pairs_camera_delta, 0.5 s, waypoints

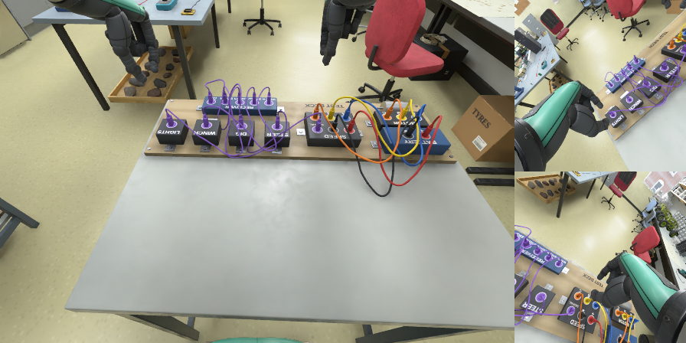R 138 -239 465, -5 63 77, 4 -77 63, 12, tips 15 28 124, 15 67 125, 6 44 74, -10 41 66, -22 39 59. L -195 -180 410, 6 67 74, -26 73 -64, 13, tips 15 -27 124, 15 -67 125, 7 -43 74, -10 -40 66, -22 -39 59. Base. Head 0 40. Camera 402, 0 -64 -77

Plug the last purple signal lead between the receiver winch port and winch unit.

R: position x=+73 y=+31 z=-86 rotation rx=-0.3 ry=-3.2 rz=-0.2 grip=+1 thumb thumb_x=+0 thumb_y=+0 thumb_z=+0 index index_x=+0 index_y=+0 index_z=+0 middle middle_x=+0 middle_y=+0 middle_z=+0 ring ring_x=+0 ring_y=+0 ring_z=+0 little little_x=+0 little_y=+0 little_z=+0 | L: position x=+0 y=+0 z=+0 grip=-1 thumb thumb_x=+0 thumb_y=+1 thumb_z=+0 index index_x=+0 index_y=+0 index_z=+0 middle middle_x=+0 middle_y=+0 middle_z=+0 ring ring_x=+0 ring_y=+0 ring_z=+0 little little_x=+0 little_y=+0 little_z=+0 | head pan=+0.2 tilt=-0.1
